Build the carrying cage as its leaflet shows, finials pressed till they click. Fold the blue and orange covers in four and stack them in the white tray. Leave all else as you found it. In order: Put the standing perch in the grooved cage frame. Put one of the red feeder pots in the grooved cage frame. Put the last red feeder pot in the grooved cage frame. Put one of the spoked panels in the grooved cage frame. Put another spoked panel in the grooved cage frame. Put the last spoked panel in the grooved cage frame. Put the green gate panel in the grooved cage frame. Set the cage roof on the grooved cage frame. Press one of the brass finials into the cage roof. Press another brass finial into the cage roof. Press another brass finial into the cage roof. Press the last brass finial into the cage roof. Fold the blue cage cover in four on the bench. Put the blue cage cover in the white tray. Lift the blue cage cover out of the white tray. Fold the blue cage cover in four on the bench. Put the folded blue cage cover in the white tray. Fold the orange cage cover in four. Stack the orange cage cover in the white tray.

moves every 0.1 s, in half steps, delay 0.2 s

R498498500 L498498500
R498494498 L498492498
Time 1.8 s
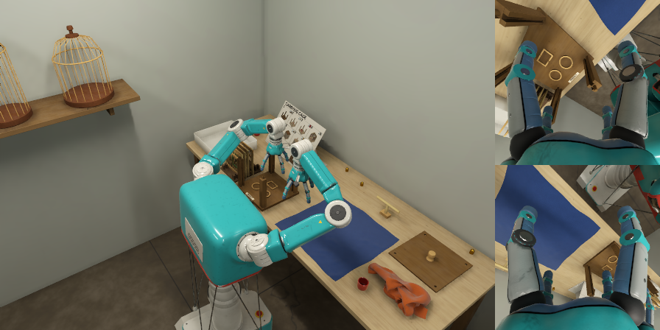C536 R550761557499600500452500588126t500427623i572500623m500572623r428500623e579741499 L530772621499600500549500413126t500573623i573500623m500427623r427500623e486751669

R498482498e498488500 L498482498e498486498
R496468498e496472500 L496468498e496472498
R494456500e496460500 L496456498e496462498
R496450500e494454500 L496448500e496454496
R498444498e492452497 L498444500e496450496
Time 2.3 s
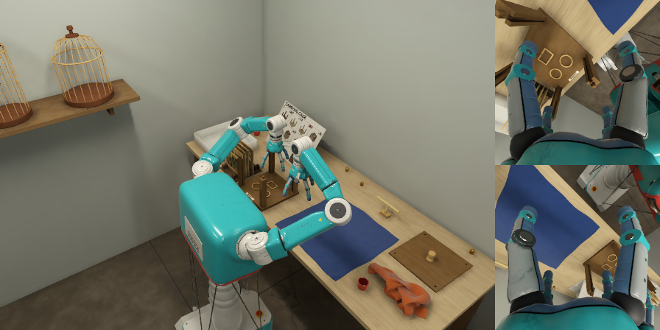C536 R550755557499600500452500588126t500427623i572500623m500572623r428500623e578735499 L529766621499600500549500413126t500573623i573500623m500427623r427500623e485745668

R500450498e494456498 L500450498e496454496
R498454500e496458498 L498456498e498458496
R498458500e496458498 L498458500e496460498
R498456500e496458498 L498456500e496460498
R498456498e498460498 L498456498e498460498
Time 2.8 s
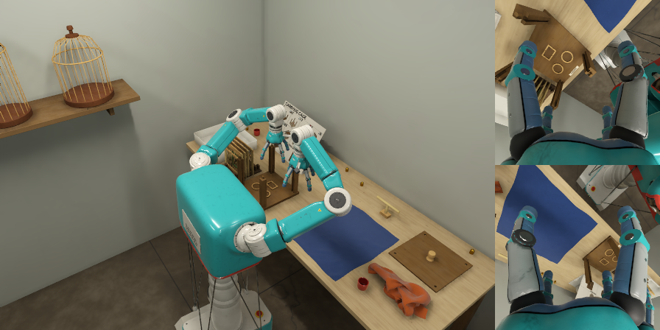C536 R550743557499600500452500588126t500427623i572500623m500572623r428500623e576723499 L529753621499600500549500413126t500573623i573500623m500427623r427500623e484733667

R500456498e498460498 L500456498e498460498
R500456500e498460498 L500456500e496458498
R498456500e498460498 L498458500e496460500
R498456500e498458498 L498456500e498460500
R498458498e498458498 L498458500e498460500
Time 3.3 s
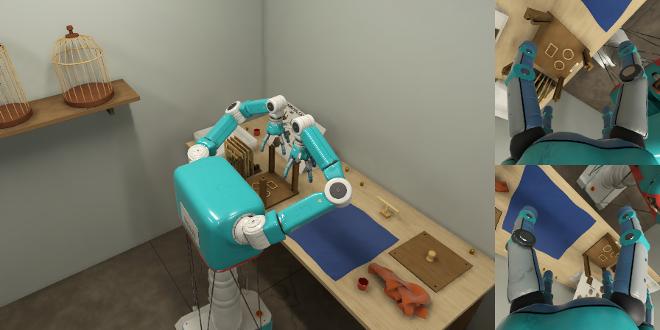C536 R550731557499600500452500588126t500427623i572500623m500572623r428500623e575712499 L529742621499600500549500413126t500573623i573500623m500427623r427500623e484722667

R500462498e500462498 L498462500e498462500
R500472500e502470496 L498472500e498468502
R498486500
hold
hold
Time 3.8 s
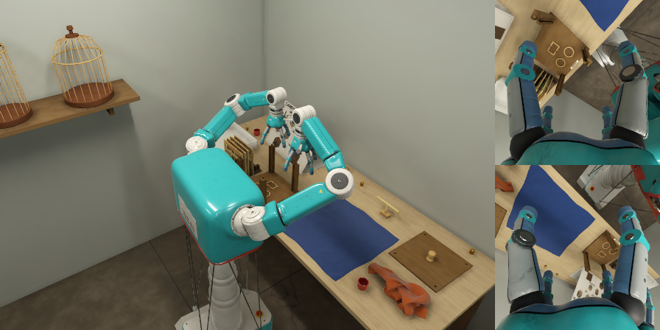C536 R550724557499600500452500588126t500427623i572500623m500572623r428500623e575703498 L529734621499600500549500413126t500573623i573500623m500427623r427500623e483713667

hold
L498494498
hold
B501500505
B504500516
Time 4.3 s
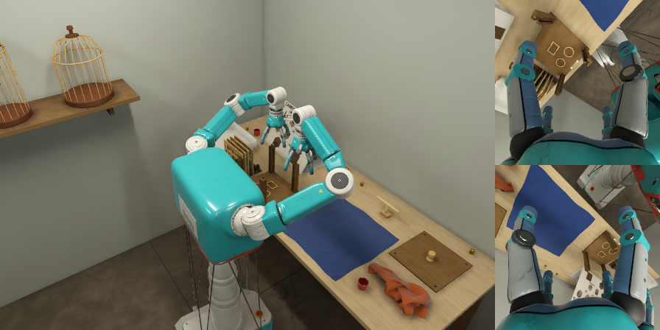C536 R550724557499600500452500588126t500427623i572500623m500572623r428500623e575703498 L530734621499600500549500413126t500573623i573500623m500427623r427500623e483713667

B508500530
R498498502 L498498502 B512501544
R500498504 B515503554
L500498504 B517504561
B520506564
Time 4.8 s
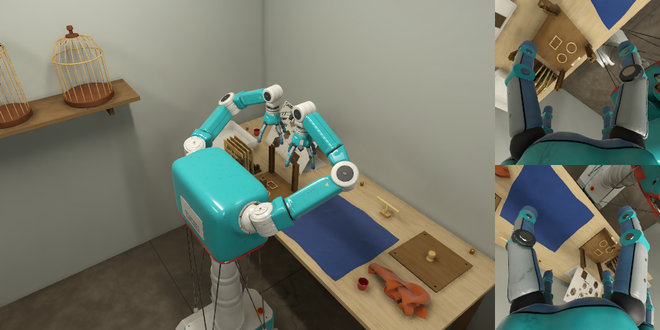C536 R552724569499600500441500581126t500427623i572500623m500572623r428500623e585703514 L524734630499600500559500419126t500573623i573500623m500427623r427500623e472713670

B521509562
B521511557
B521513553
B521516549
B520518542
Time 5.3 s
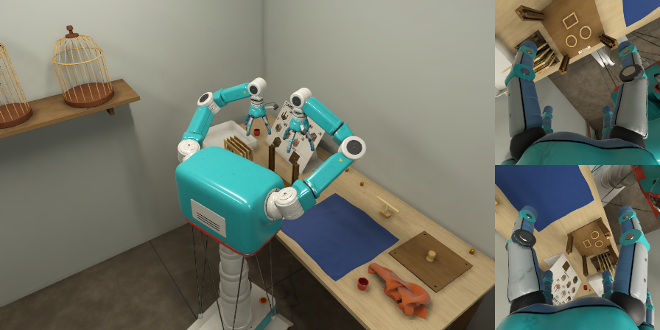C536 R551724598499600499420500560126t500427623i572500623m500572623r428500623e598703555 L506734648499600500580500440126t500573623i573500623m500427623r427500623e445713671

B518520535
B516522524
B513524512
B510525500
hold
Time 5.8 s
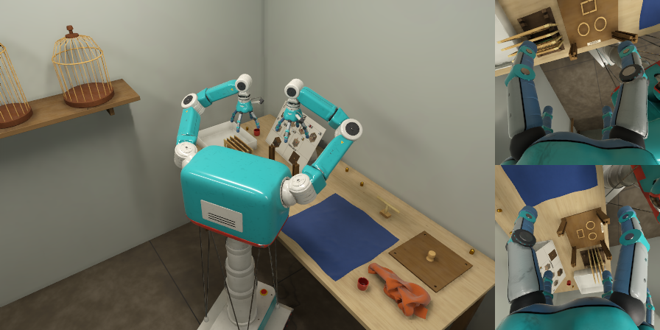C536 R547724617499600499411500545126t500427623i572500623m500572623r428500623e601703583 L494734658500600499590500456126t500573623i573500623m500427623r427500623e429713669

hold
hold
hold
hold
hold
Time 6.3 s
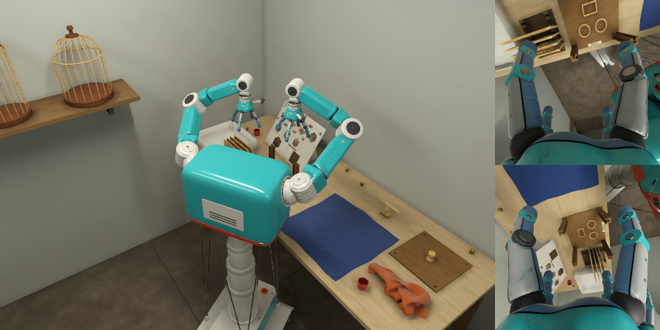C536 R548724617499600499411500546126t500427623i572500623m500572623r428500623e602703582 L495734658500600500589500454126t500573623i573500623m500427623r427500623e431713671

hold
hold
hold
L500498498
R504500496500502500500t500505500i495500500m500495500r505500500 L498498500 B500500500
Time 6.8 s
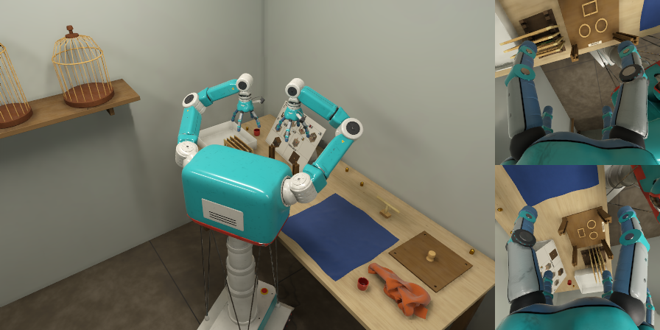C536 R548724617499600499411500546126t500427623i572500623m500572623r428500623e602703582 L495734659499600499589500454126t500573623i573500623m500427623r427500623e431713671

R520504493500508500500t500512500i488500500m500488500r512500500e517496477 L494498504
R541512487500514500500e533490452 L485496509500498500500e480490499
R567518484500522500500t500509499i490500499m500490499r510500499e547484427 L483496517500496500500e470480494
R585526483500528500500t500506500i490500500m500490500r510500500e548482409 L483498523500494500500e464478494
R591528480500530500500t500506500i489500500m500489500r511500500e544486405 L478500525e464480492
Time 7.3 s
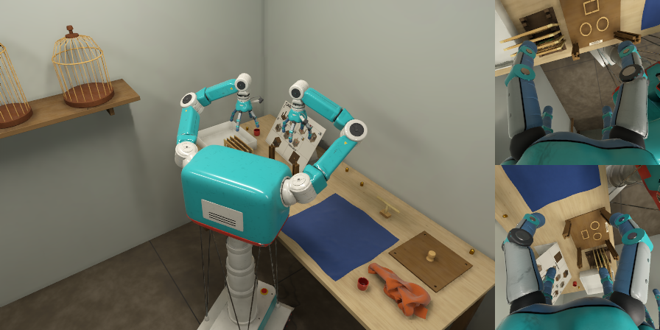C536 R556727615499600499416500555107t500440623i560500623m500560623r440500623e608701573 L493734661499600499590500456126t500573623i573500623m500427623r427500623e428711670

R590526478502530500500t500506500i488500500m500488500r512500500e539502418 L477498523500496500500e466482492
R588526477502530500500t500506500i489500500m500489500r511500500e536518430 L477496523502496500500e467480490
R591528480500530500500t500507500i496500500m500496500r504500500e532524438 L478498525502496500500e469480490
R591528480500530500500t500508500i495500500m500495500r505500500 L478500525500496500500e471482488
R589526480500530498500t500509500 L478500525500494498500e473484488
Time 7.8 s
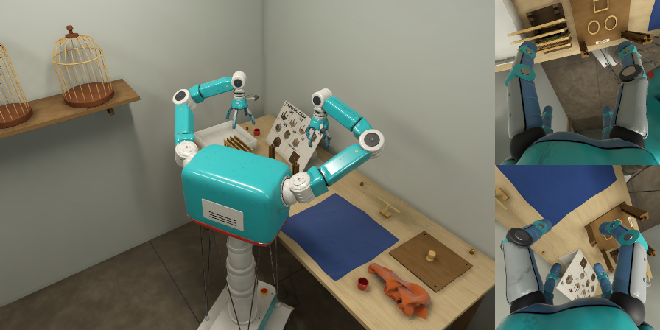C536 R581735610499600500435500576083t500449623i545500623m500545623r455500623e619703552 L487735668499600500591501459126t500573623i573500623m500427623r427500623e419706668

R587526479500530498500t500500499i493500499m500493499r507500499 L476498525500494500500e473484488
R587526479500528500500t500511499i479500496m500479496r521500496 L476496525500496500500e475484488
R589528482500530500500t500504499i494500499m500494499r506500499 L478498525500496500500e477486489
R591528480500530500500t500502501i505500501m500505501r495500501 L478500525500496500500e480494493
R589526480500530500500t500498501 L476498525500496500500
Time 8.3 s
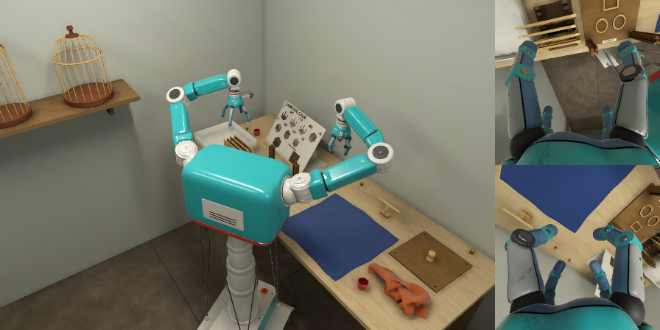C536 R606743605499600500458500591057t500461623i531500621m500531621r469500621e624709538 L482735675500600499593500464126t500573623i573500623m500427623r427500623e412702665

R589526480500530498500 L476500525500494500500
R589528482500530498500m500503500 L478500525502494500500
R589528482500530500500 L478498525502496500500
R589526480500530500500 L478498525500496500500
R589528480500530498500 L476498525500496500500
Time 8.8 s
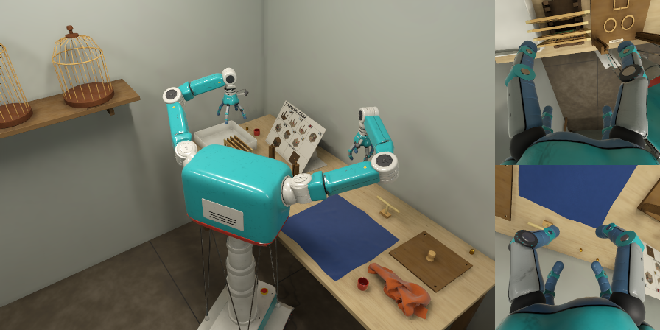C536 R630751601499600500485500599069t500459623i542500623m500541623r458500623e625713530 L476735682500600500595500468126t500573623i573500623m500427623r427500623e408703664

R587532481500528498500 L476500525500496500500
R583538483500526498500 L476498525500494500500
R573552487502524500500 L478498525500494500500
R563566490502520500500 L478498525502496500500
R551578493500516498500 L478500525502496500500
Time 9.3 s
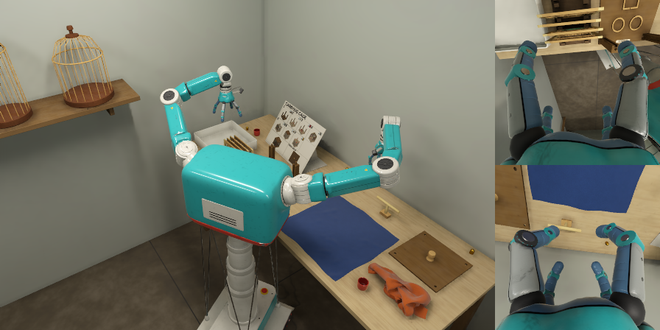C536 R653762596499600500510500599069t500459623i542500623m500542623r458500623e627717529 L470736689500600500596500472126t500573623i573500623m500427623r427500623e405704664

R542584497500512498500 L476500525500496500500
R538586498500510500500 L476500525500494500500
R536582498500510500500 L479498523
R532574498500510498500 L481498521500496500500
R526560498500508498500 L483498517500496500500
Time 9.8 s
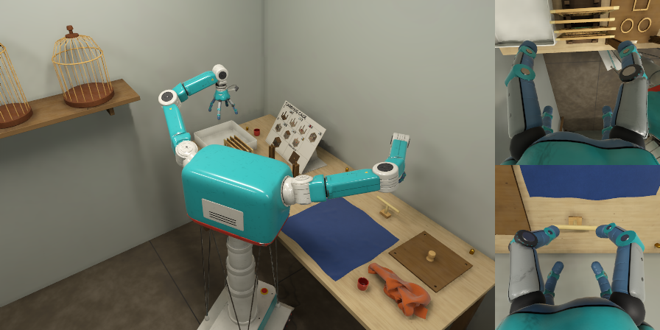C536 R665785595499600500522501598069t500459623i542500623m500542623r458500623e628726533 L464736696500600500597500476126t500573623i573500623m500427623r427500623e403706664

R518546497502506500500e501514512 L487498513
R514532499502504500500e501510512 L492498507
hold
R502502498 L498496500
hold
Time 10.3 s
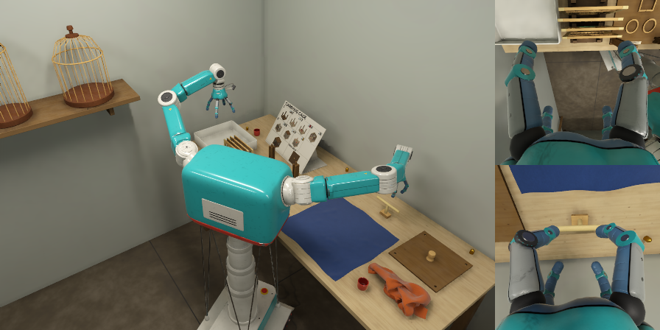C536 R670797595499600500527500596069t500459623i542500623m500542623r458500623e629731536 L462736700500600500597500478126t500573623i573500623m500427623r427500623e402706664

hold
hold
hold
R498494498 L498496496
L498494496
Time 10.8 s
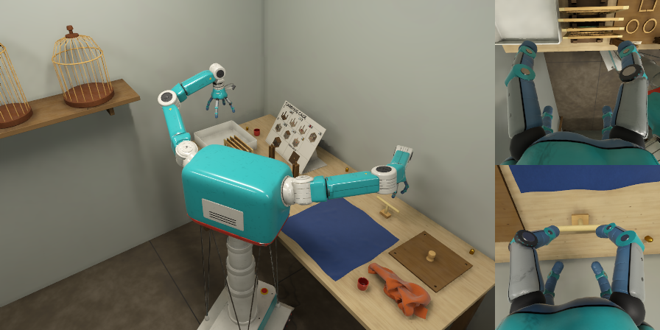C536 R670797595500600500527500596069t500459623i542500623m500542623r458500623e629731536 L462736700500600500597500478126t500573623i573500623m500427623r427500623e402706664

R498494498
hold
hold
Rt500501500i499500500m500499500r501500500
R500506500t500510500i491500500m500491500r509500500
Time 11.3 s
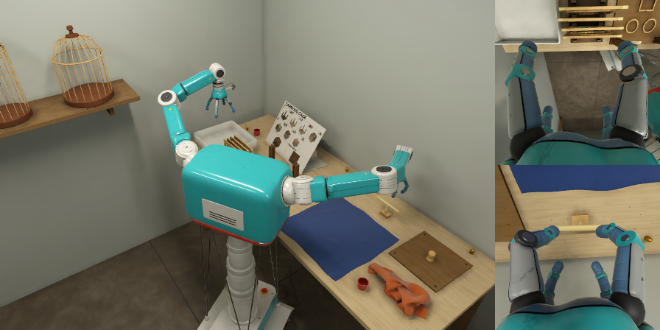C536 R670796595500600500527500596069t500459623i542500623m500542623r458500623e629730536 L462736700500600500597500478126t500573623i573500623m500427623r427500623e402706663

R500516502t500504499i494500499m500494499r506500499
R500528504500498500500t500513496i481500495m500481495r519500495
R500534506t500505500i495500500m500495500r505500500
R500536504498498500500t500502501i499500501m500499501r501500501
R500536504t500508498i488500497m500489497r512500497
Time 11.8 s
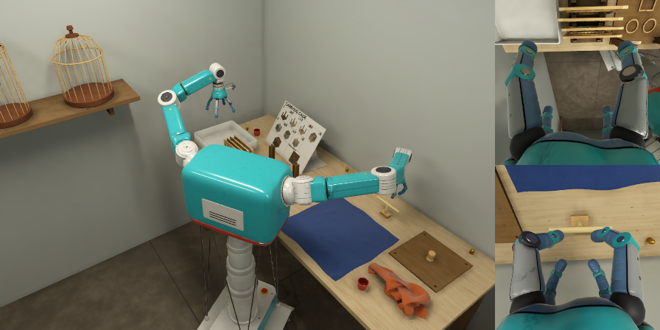C536 R670802596500600500526500597044t500470621i528500621m500528621r472500621e629733537 L462736700500600500597500478126t500573623i573500623m500427623r427500623e402706664

R500536504500498498500t500500501i500500501m500501500r500500501
R500536502i502500501m500502501r498500501
R500536500
R500536500
R500532500t500499500
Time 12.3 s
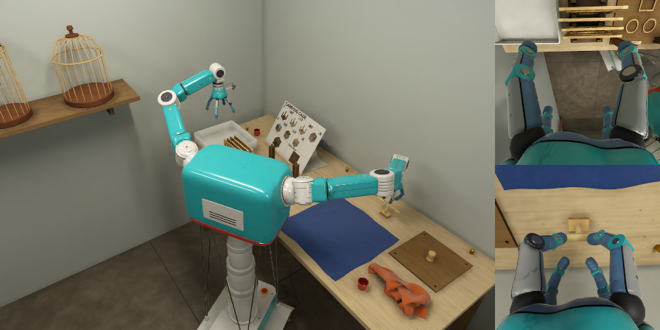C536 R670812597500600500525500597046t500470623i529500623m500529623r471500623e629738540 L462736700500600500597500478126t500573623i573500623m500427623r427500623e402706664

R498528500
R500518498
R500512498
hold
hold
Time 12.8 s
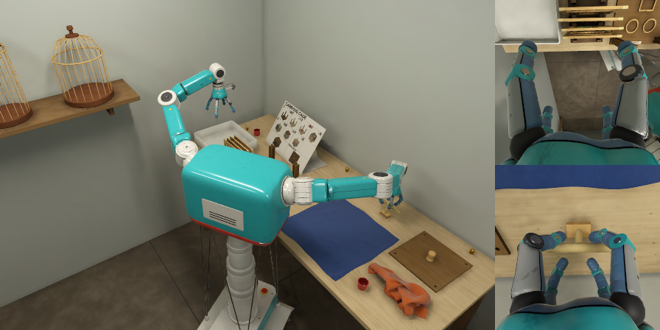C536 R670820597500600500525500597048t500469623i530500623m500530623r470500623e629742542 L462736700500600500597500478126t500573623i573500623m500427623r427500623e402706664

hold
R498500500
R498504500
R498506500
R500504500
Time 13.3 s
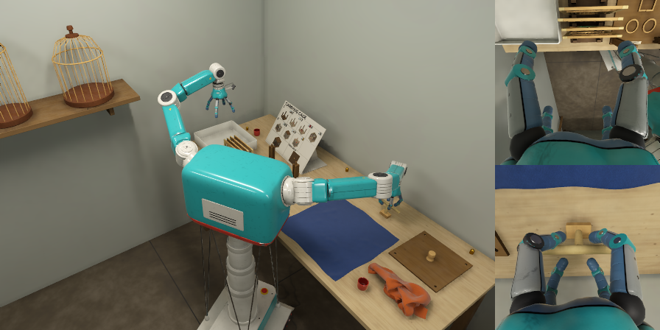C536 R670821597500600500525500597048t500469623i530500623m500530623r470500623e629743542 L462736700500600500597500478126t500573623i573500623m500427623r427500623e402706664

hold
hold
hold
Rt500506500i495500500m500495500r505500500
hold
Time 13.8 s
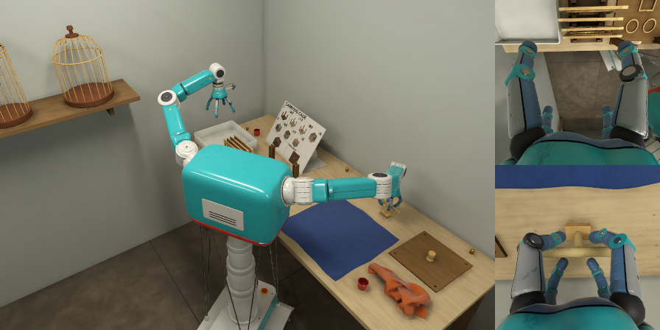C536 R670822597500600500525500597048t500469623i530500623m500530623r470500623e629743542 L462736700500600500597500478126t500573623i573500623m500427623r427500623e402706664

Rt500506500i495500500r505500500
Rt500506500i495500500m500495500r505500500
Rt500506500i495500500m500495500r505500500
Rt500506500i495500500r505500500
Rt500506500i495500500m500495500r505500500
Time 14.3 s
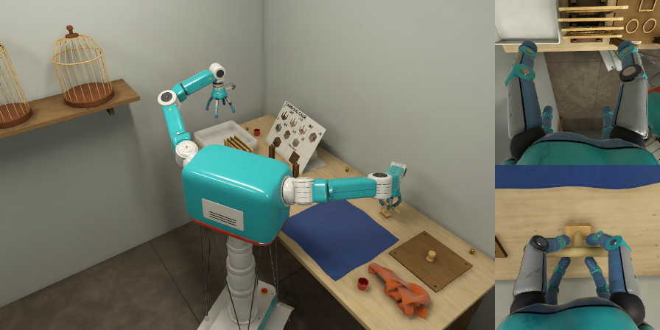C536 R670821597500600500525500597032t500479624i523500623m500524623r477500623e629743542 L462736700500600500597500478126t500573623i573500623m500427623r427500623e402706664

Rt500506500i495500500m500495500r505500500
Rt500506500i495500500m500495500r505500500
Rt500506500i494500500m500495500r506500500
Rt500500499i494500500m500495500r501500500
Rt500499499i494500499m500495500
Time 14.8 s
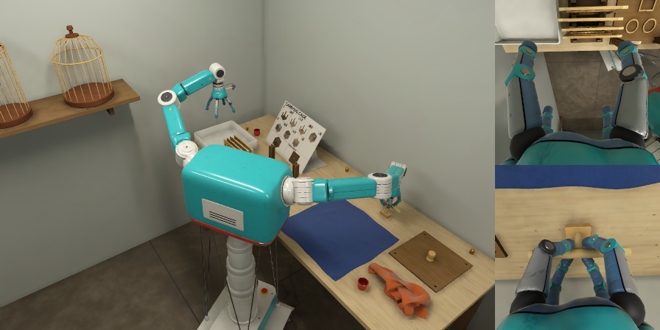C536 R670821597500600500525500597017t500487624i517500624m500518623r483500624e629743542 L462736700500600500597500478126t500573623i573500623m500427623r427500623e402706664

Rt500504498i495500498m500496498r505500498
Rt500512495i488500493m500488493r515500493
Rt500516492i482500489m500482489r522500488
Rt500511494i487500492m500486492r514500492
hold
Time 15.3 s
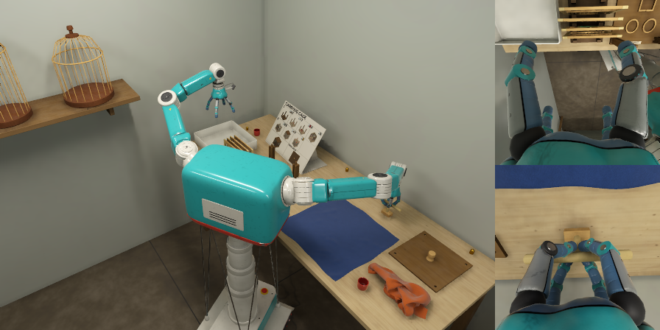C536 R670822597500600500525500597009t500491622i510500621m500513622r488500622e629743542 L462736700500600500597500478126t500573623i573500623m500427623r427500623e402706664

Rm500486492r514500492
Rt500511494i487500492
Rm500485492r515500492
hold
Rt500512493i486501491m500484491r516501491
Ri486501491r516501491
R498484498t500513493i485501491m501483490r517501490
R496462498i485501491m501483490r517501490
R494434500i485501491m501483490r517501490e503460488
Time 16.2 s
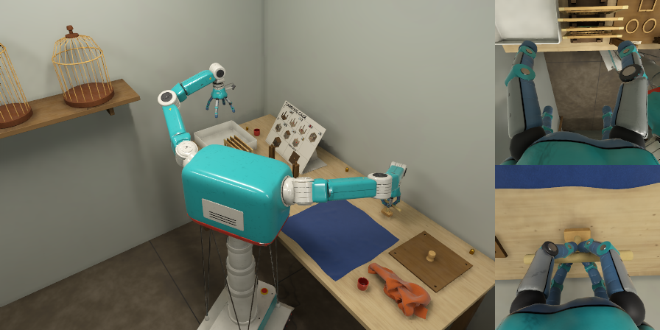C536 R670821597500600500525500597008t500491622i510500621m500513622r488500622e629743542 L462736700500600500597500478126t500573623i573500623m500427623r427500623e402706664

R488410501500500502500t500514491i484501490m501482489r518501489
R480400505i484501490m501482489r518501489
R465404510i484501490m501482489r519501489
R449412517t500514491i483501489m501481488r519501488
R434422524i483501489m501481488r519501488
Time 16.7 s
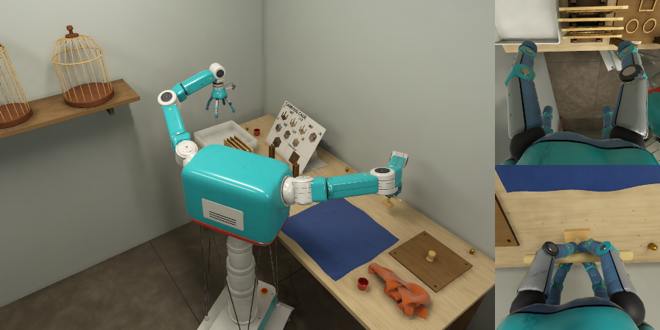C536 R667801598500600500525500597008t500491622i510500621m500513622r488500622e629731537 L462736700500600500597500478126t500573623i573500623m500427623r427500623e402706664

R428428530500498500500i483502489m501481488r519502488
R426432531i483502490m501481489r519502489
R424434531t500515491i483502490m501481489r519502489
R424434531i483502490m501481489r519502489e493470516
R424434531i483502489m501481488r519502488
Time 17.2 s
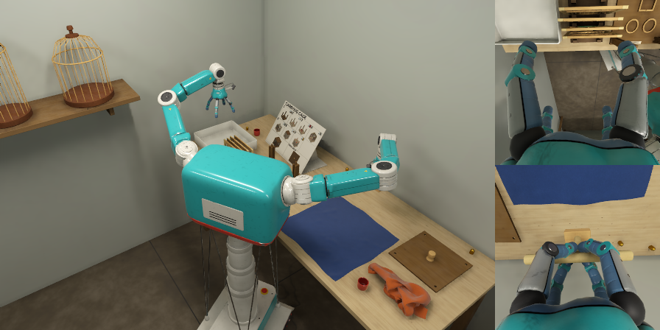C536 R649782606500600500524500597008t500491622i510500621m500513622r488500622e628724536 L462736700500600500597500478126t500573623i573500623m500427623r427500623e402706664

R424434531i483502489m501481488r519502488
R424434531i484502489m501481488r519502488
R424436533500498502500i484502489m502481488r519502488
R420444533i484502490m502481489r519502489
R414454535i484503490m502481489r519503489
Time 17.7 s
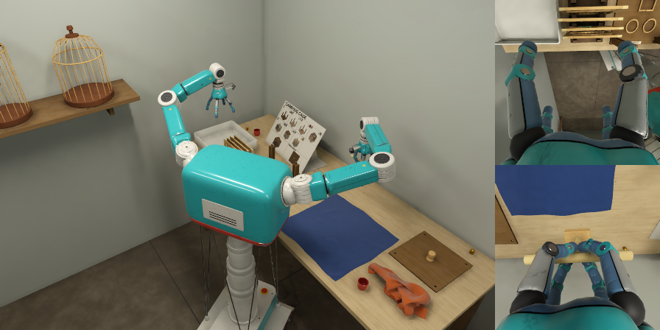C536 R629765615500600500524500597008t500491622i510500621m500513622r488500622e626717543 L462736699500600500597500478126t500573623i573500623m500427623r427500623e402706664

R408466536i484503490m502481489r519503489
R406480536i484503490m502481489r519503489e483482549
R406490536t501515490i484503489m502481488r519503488
R404494536i484503490m502481488r519503488
R402498536i484503490m502481488r519503488
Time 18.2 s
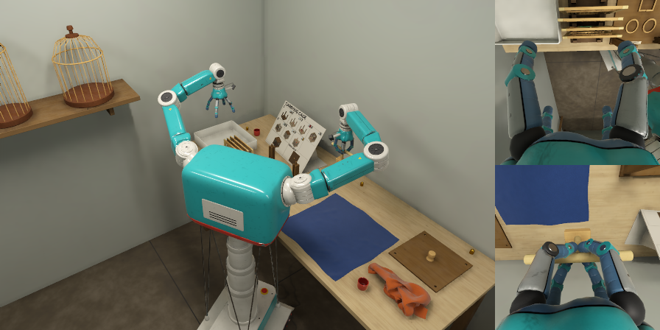C536 R605756625500600500524500597008t500491622i510500621m500513622r488500622e621713556 L462736700500600500597500478126t500573623i573500623m500427623r427500623e402706664

R404498536i484503490m502481488r519503488
R403496538i484503490m502481489r519503489
R403496538i484503490m502481489r519503489e458488565
R404496536500498500500i484503490m502481489r519503489e454486561
R402496536t501515490i484503490m502481488r519503488
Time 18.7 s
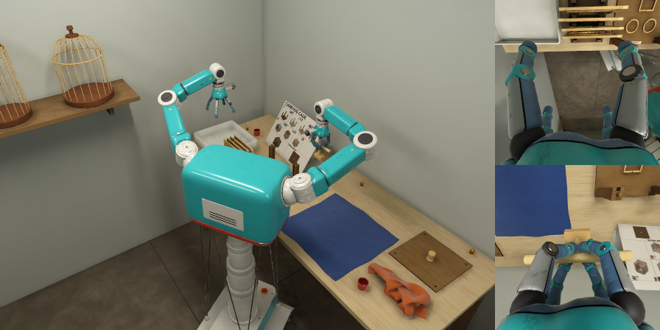C536 R579756635499600500523500597008t500491622i510500621m500513622r488500622e613711573 L462736700500600500597500478126t500573623i573500623m500427623r427500623e402706664

R402496536t501515490i484503490m502481488r519503489
R404496536502500500500t501515490i484504490m502481488r519504489
R404498536t501515490i484504490m502481488r519504489
R404500536t501515490i484504490m502481488r519504489
R408514534t501515490i484504490m502481488r519504489e429502552
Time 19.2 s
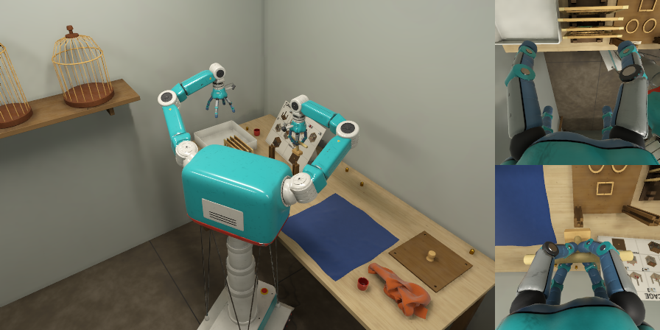C536 R553756645500600500523500597008t500491622i510500621m500513622r488500622e597709590 L462736700500600500597500478126t500573623i573500623m500427623r427500623e402706664

R418538531t501515490i484504490m502481488r519504489e437514544
R440564526t501515490i484504490m502480488r519504489e456528535
R463586518t501515490i484504490m502480488r519504489
R481588511t501515490i484504490m502480488r519504489
R490582505t501515490i484504490m502480488r519504489
